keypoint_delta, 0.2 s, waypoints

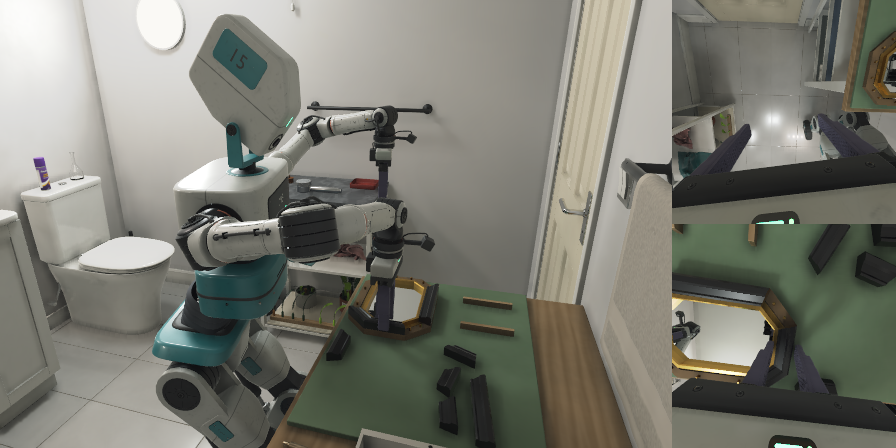R 108 588 917, 0 100 0, -30 0 -95, 39. L 147 460 1431, 0 100 0, -13 0 -99, 124. Base. Camera 642, 0 36 93, 100 1 0

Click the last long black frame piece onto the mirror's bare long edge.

R504480493503500504496500497 L500500500 B500500500
